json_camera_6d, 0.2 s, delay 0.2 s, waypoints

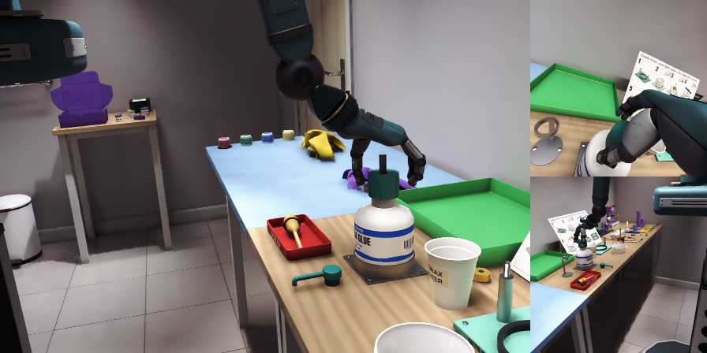R 208 1 857, 21 83 52, 96 -7 -28, 71, tips 15 4 124, 21 89 125, 5 90 126. Base. Camera 414, -7 -96 -28
{"arm": {"position": [0.208, 0.001, 0.857], "rotation": [0.195, -0.551, 0.811, 0.959, -0.067, -0.276], "gripper": 0.071, "thumb": [0.015, 0.004, 0.124], "index": [0.021, 0.089, 0.125], "middle": [0.005, 0.090, 0.126]}, "base": [0.000, 0.000, 0.000]}

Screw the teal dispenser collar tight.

{"arm": {"position": [0.209, -0.002, 0.865], "rotation": [0.013, -0.377, 0.926, 0.998, -0.059, -0.038], "gripper": 0.071, "thumb": [0.015, 0.003, 0.124], "index": [0.021, 0.089, 0.125], "middle": [0.005, 0.090, 0.126]}, "base": [0.000, 0.000, -0.001]}
